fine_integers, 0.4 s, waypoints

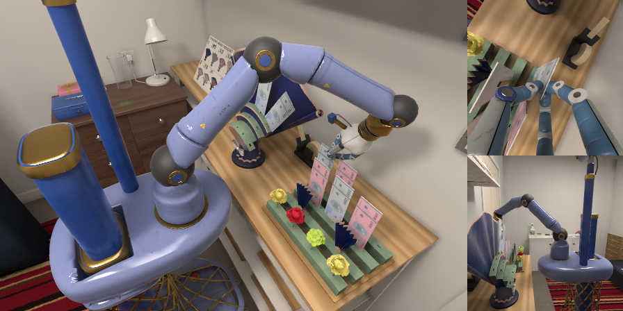R 559 -105 225, -1 50 -86, 100 0 -1, 3, tips 0 -11 147, 6 4 148, -8 5 147. Base. Camera -1 -509 754, 34 68 -65, 88 -47 -2
55895,-10490,22504,-19189,-19234,-5140,283,0,-1146,14709,628,400,14756,-807,472,14670,0,0,0

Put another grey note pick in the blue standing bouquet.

55852,-10548,25804,-19191,-19238,-5146,216,0,502,13901,-831,-503,13605,1044,-614,13549,2,-4,0
